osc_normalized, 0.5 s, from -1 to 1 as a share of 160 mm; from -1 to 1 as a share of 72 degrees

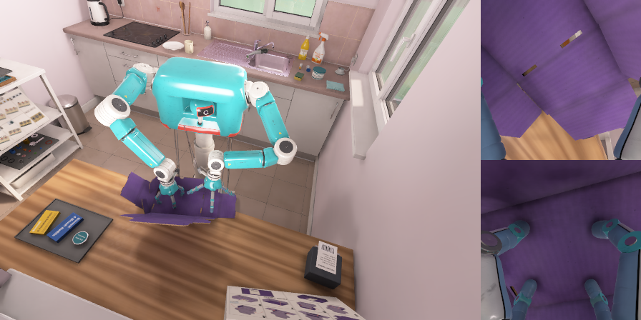R 427 -70 875, 1 0 -100, 82 57 1, 87, tips 0 -50 123, 49 0 123, 0 50 123, -50 0 123. L 417 121 919, 19 -7 -98, -97 -20 -17, 126, tips 0 105 99, 104 0 100, 0 -104 100, -104 0 100. Base. Camera 1042 236 1840, -69 0 -72, -10 99 10

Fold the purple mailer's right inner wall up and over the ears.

[0.003, -0.001, -0.002, 0.000, 0.000, 0.000, -0.38, 0.000, 0.000, 0.000, 0.000, 0.000, 0.000, 0.000, 0.008, -0.001, 0.000, 0.000, 0.000, 0.177, 0.001, -0.104, -0.015, 0.101, -0.013, -1.00, 0.000, 0.000, 0.000, 0.000, 0.000, 0.000, 0.000, 0.000, 0.000, 0.000, 0.000, 0.000, 0.000, 0.000, 0.000]
